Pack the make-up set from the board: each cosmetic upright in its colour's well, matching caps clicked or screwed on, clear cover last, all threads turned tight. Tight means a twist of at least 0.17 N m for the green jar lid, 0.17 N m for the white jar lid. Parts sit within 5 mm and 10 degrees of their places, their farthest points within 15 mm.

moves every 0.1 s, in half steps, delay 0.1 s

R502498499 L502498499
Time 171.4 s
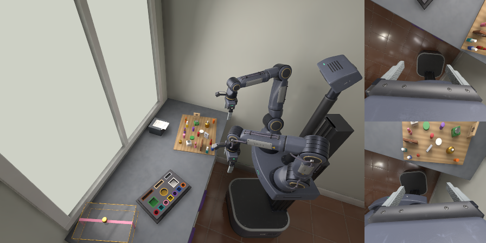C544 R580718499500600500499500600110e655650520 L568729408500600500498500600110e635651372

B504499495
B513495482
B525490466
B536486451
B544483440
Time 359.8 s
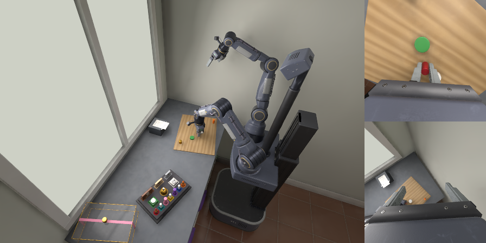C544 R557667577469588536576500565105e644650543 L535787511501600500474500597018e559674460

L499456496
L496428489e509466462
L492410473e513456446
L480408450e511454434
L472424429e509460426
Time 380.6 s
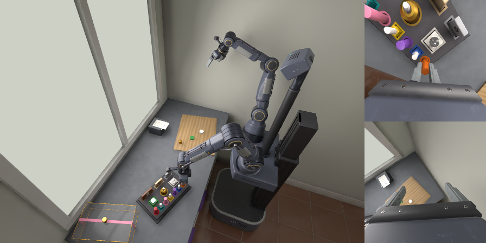C544 R557667577469588536576500565105e644650543 L506776402500600500497500600018e561661398

L504526499
L504532499
L504532501
L504530499
L504518499
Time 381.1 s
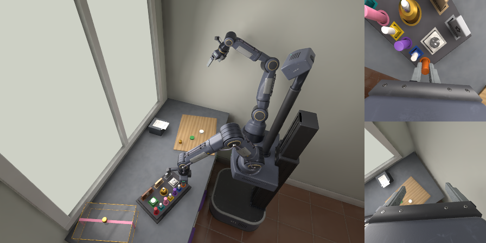C544 R558667577469588536576500565105e644650543 L506778402499600500497500600018e559662398

L504504499
L504492501
L504482501
L504482501
hold
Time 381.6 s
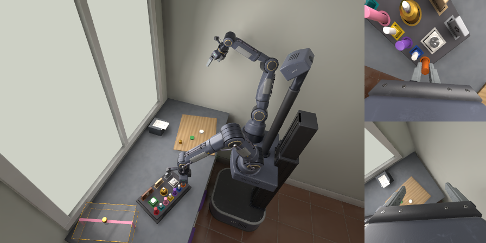C544 R557667577470588536576500565105e644650543 L506776402499600500497500600018e561661398

L502496501
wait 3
L502508501
L502516501
hold
L504504499
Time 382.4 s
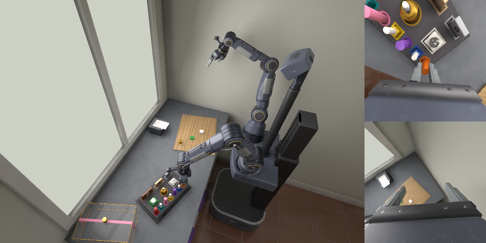C544 R557666577469588536576500565105e644650543 L506777402499600500497500600018e560661398

hold
hold
L502498501499502498525
hold
L502498501500500500500
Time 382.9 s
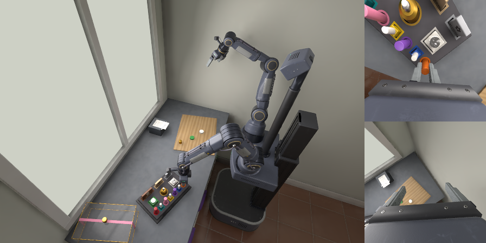C544 R557667577469588536576500565105e644650543 L506777402500600500498500600018e560662398

hold
hold
hold
L502494499
L502468499
